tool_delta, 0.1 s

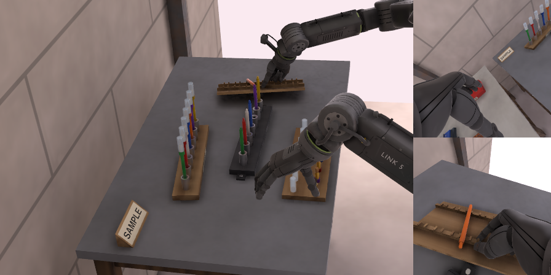R 82 1075 1860, -55 79 -27, 14 40 91, 0, tips 12 33 104, 14 47 105, 6 38 53, -8 36 47, -18 35 42. L 80 812 1006, 0 100 0, 97 0 -22, 81, tips 13 10 103, 18 -89 104, 3 -90 105, -11 -90 102, -24 -88 86. Base. Camera 1929, -5 56 83, 100 9 0

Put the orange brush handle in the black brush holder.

R501529502485502497500t505527486i506473485m500500500r500500500l501499501 L500500500
